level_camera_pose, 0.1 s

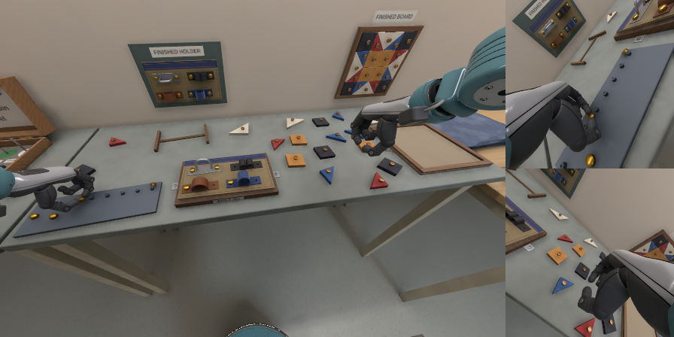R 253 250 309, 0 100 0, -15 0 99, 4, tips 18 33 107, 18 61 108, 6 44 74. L -439 369 246, 0 100 1, -20 1 -98, 2, tips 18 -34 106, 19 -58 108, 6 -44 67. Base. Head -9 46. Camera 381, 0 72 70, 100 0 0
R563562327500600500485500599004t500500500i500500500m500500500 L390592311500600501480501402002t500500500i500500500m500500500 B500500500 E500500

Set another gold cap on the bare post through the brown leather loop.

Rm500499500 L394585312500600500480500402000t500496498i501506497m500500498
